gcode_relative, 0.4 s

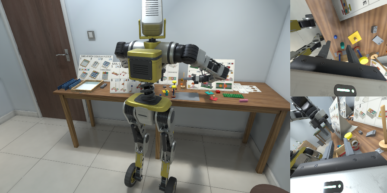R 469 -122 153, -10 99 -10, 92 6 -38, 32. L 377 77 140, 0 0 -100, 96 -28 0, 51. Base. Camera -889 -400 643, 81 40 -44, 43 -90 -3

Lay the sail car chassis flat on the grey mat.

T1 G91 G1 X4.0 Y3.9 Z-48.0 A-17.2 B-16.9 C13.9 S31.6
T2 G91 G1 X-1.0 Y7.9 Z0.4
